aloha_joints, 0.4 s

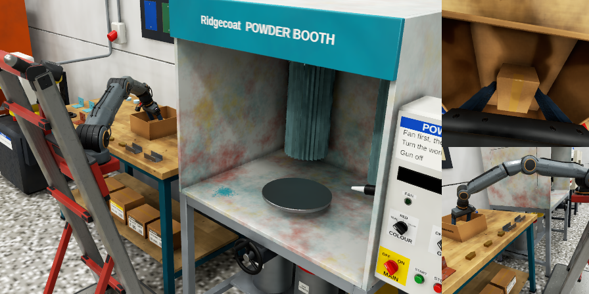R joints -40 69 43 -21 51 53, 771 510 893, 41 -2 -91, 5 100 0, 104. Torso joints 668. Camera -923 -1823 1923, 64 67 -38, 72 -69 0
[-0.690, 1.200, 0.758, -0.365, 0.894, 0.933, 0.81, 0.668]

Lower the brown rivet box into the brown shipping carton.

[-0.691, 1.156, 0.775, -0.358, 0.921, 0.922, 0.81, 0.668]
